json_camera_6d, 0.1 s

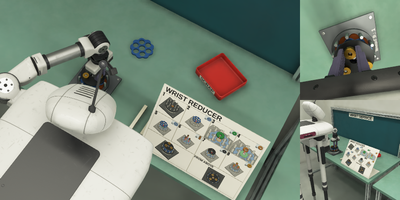R -198 -97 1959, -7 48 87, -58 69 -43, 24. Base. Camera 1791, 7 -47 -88
{"arm": {"position": [-0.198, -0.097, 1.959], "rotation": [0.808, 0.541, -0.232, -0.584, 0.691, -0.426], "gripper": 0.024}, "base": [0.000, 0.000, 0.000]}

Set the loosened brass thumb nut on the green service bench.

{"arm": {"position": [-0.198, -0.098, 1.958], "rotation": [0.952, 0.295, -0.081, -0.297, 0.827, -0.478], "gripper": 0.000}, "base": [0.000, 0.000, 0.000]}
